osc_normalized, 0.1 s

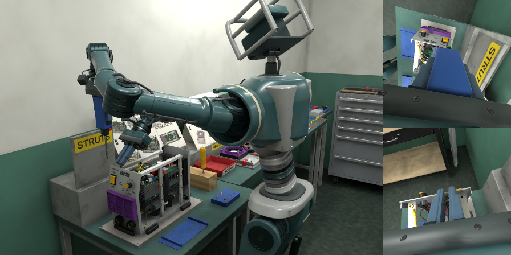R 438 313 1068, -1 76 -64, 100 2 0, 8. L 462 352 1235, 0 0 -100, 100 2 0, 43. Base. Camera -421 1026 1480, 59 -77 -26, -80 -60 -2

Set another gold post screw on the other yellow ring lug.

[0.011, 0.001, -0.004, 0.000, 0.000, 0.000, 1.00, 0.000, 0.000, 0.000, 0.000, 0.000, 0.000, 0.41, 0.000, 0.000, 0.000]
